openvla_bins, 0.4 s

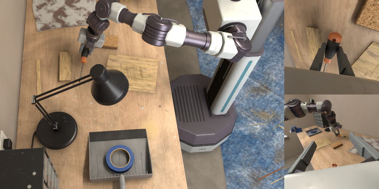R 18 -551 1641, -54 74 -39, -82 -56 9, 104. L -264 -195 1633, -38 47 80, 93 23 30, 32. Camera 1390, 7 -50 -87

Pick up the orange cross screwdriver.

128 128 128 128 128 128 255 137 165 112 121 166 163 0
